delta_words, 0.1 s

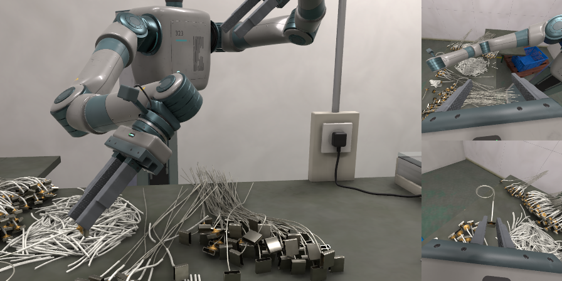R -208 255 584, -57 68 -45, -62 0 79, 26. L 56 -58 1014, -73 68 -7, -23 -15 96, 115. Camera 362, 0 22 98, 100 1 0

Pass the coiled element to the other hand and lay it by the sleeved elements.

R left 5 down 40 near 10 cw 10 close 25 L right 0 tipaway 0
